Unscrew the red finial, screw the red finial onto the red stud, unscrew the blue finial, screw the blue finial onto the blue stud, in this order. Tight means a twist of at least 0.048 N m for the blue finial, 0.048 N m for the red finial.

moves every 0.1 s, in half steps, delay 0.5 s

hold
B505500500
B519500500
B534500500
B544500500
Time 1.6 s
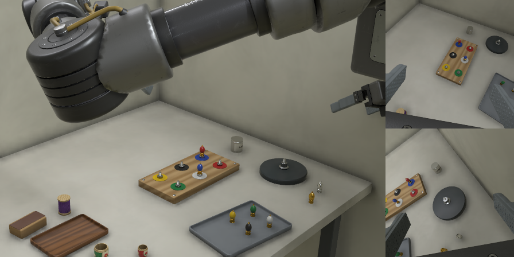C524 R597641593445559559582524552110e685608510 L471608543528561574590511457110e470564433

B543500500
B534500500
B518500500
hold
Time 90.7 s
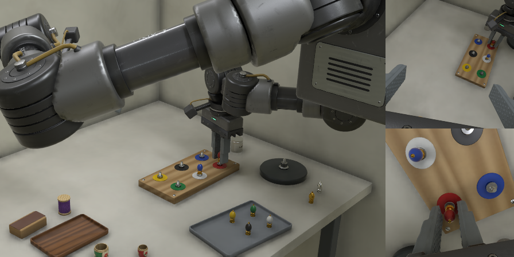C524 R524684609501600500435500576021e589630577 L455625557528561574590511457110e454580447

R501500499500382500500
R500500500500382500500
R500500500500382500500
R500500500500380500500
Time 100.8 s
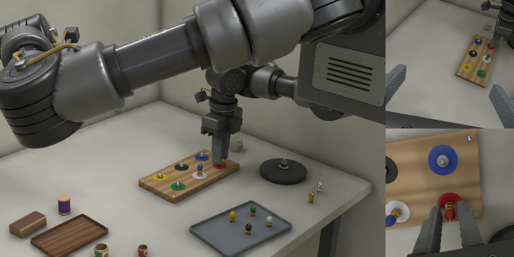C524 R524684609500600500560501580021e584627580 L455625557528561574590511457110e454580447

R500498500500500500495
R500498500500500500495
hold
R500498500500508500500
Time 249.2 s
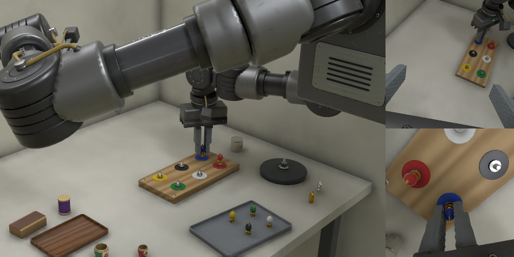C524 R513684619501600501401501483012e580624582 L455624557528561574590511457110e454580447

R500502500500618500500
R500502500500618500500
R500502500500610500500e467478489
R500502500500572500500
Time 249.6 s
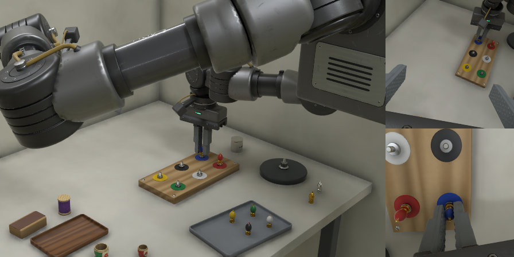C524 R513684619501600500421501562012e577623580 L455624557528561574590511457110e454580447

R500502500500530500500
hold
hold
R500502500500498500510
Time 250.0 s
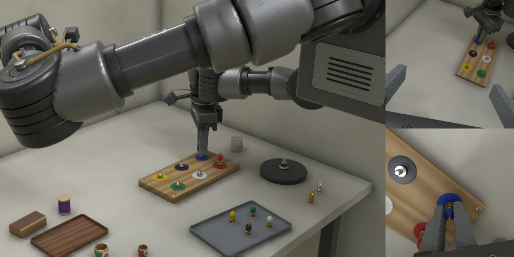C524 R513684619500600500503500600012e569617577 L455624557528561574590511457110e454580447

R500502500500498500509
hold
hold
R500498500500490500500
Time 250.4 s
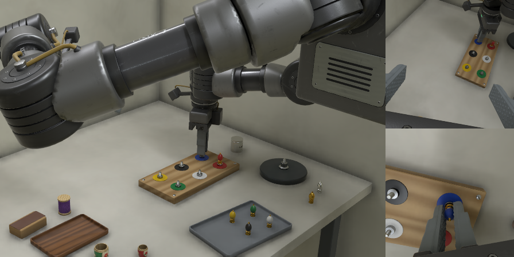C524 R513684619500600500526500597012e567617577 L455624557528561574590511457110e454580447

R500498500500452500500
R500500500500410500500
R501502501500386500500
R501500501500382500500
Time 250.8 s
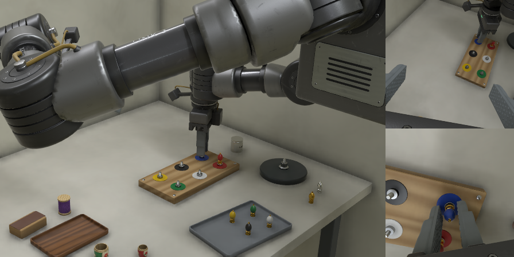C524 R513685619500600500526500597021e567617577 L455625557528561574590511457110e454580447

R501500501500380500500
R500500500499382501500
R500500500499382501500
R500500500500382500500
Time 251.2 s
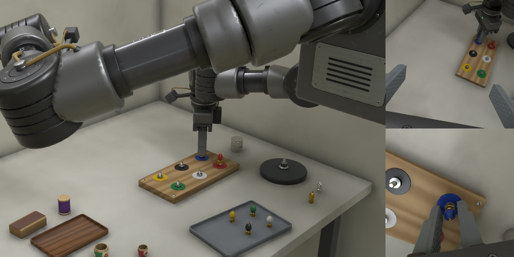C524 R513685619501600500485500599021e572620578 L455625557528561574590511457110e454580447

R500498500500382500500
R500500500499382501500
R500500500499382501500
R500500500500382500500
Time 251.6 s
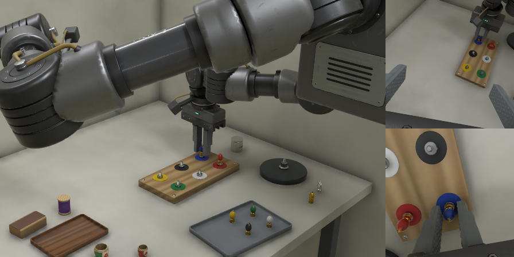C524 R513685619501600500422500563021e576622580 L455624557528561574590511457110e454580447

R500500500500382500500
R500500500500382500500
R500500500500382500500
R500500500500382500500
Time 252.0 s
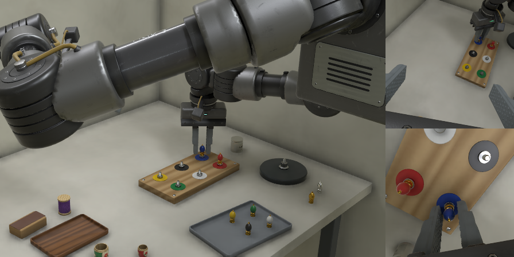C524 R513685619500600500403500474021e581625582 L455624557528561574590511457110e454580447

R500500500499382499500
R500500500499382499500e490482531
R500498500500382500500
R500500500499382501500
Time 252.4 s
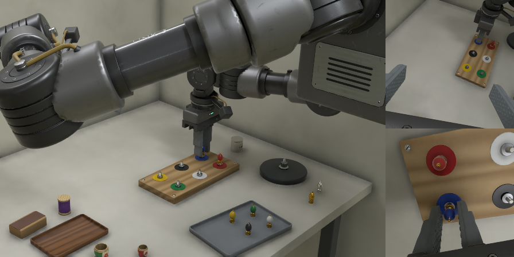C524 R513685619500600501455501411021e582624584 L455624557528561574590511457110e454580447

R500500500499380499500
R501500501499382499500
R500498500500380500500
R500498500499380501500
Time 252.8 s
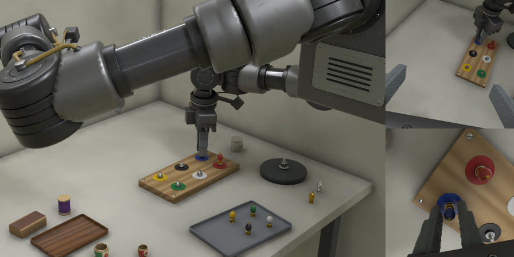C524 R513685619500600501536501407021e580621589 L455624557528561574590511457110e454580447

R500498500499382499500
R501500501499382499500
R500500500500382500500
R500500500500390500500
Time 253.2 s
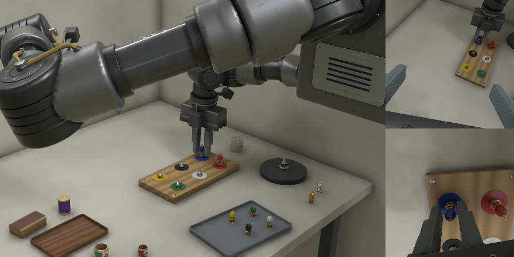C524 R513685619500600501589500454021e578617595 L455624557528561574590511457110e454580447

R501498499500428500500
hold
hold
R500500500497500500492
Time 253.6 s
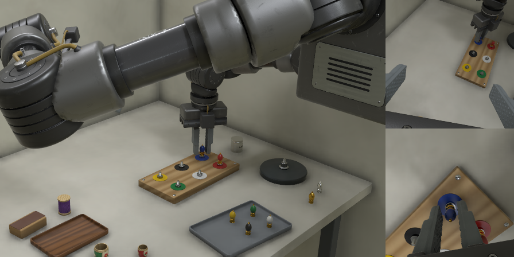C524 R513685619500600500593500536021e576610603 L455624557528561574590511457110e454580447

hold
R499500501500500500500
R500500500500502500493
hold
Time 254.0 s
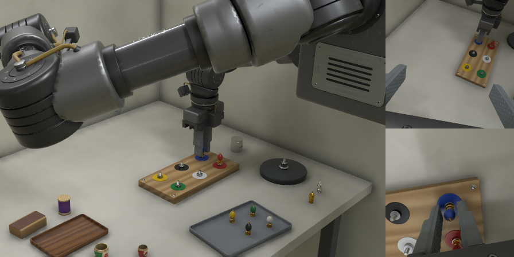C524 R513685619500600500562500578021e575606607 L455625557528561574590511457110e454580447

R500500500500500500500
R500500500500508500500
R500500500500546500495e506516486
R500500500500590500500
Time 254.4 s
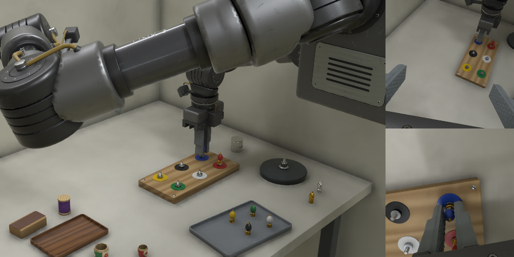C524 R513685619500600499562501579014e574606607 L455625557528561574590511457110e454580447

R500500500500614500500
R500500500500620500500
R499500499500620500500
R499500499500618500500e514536458
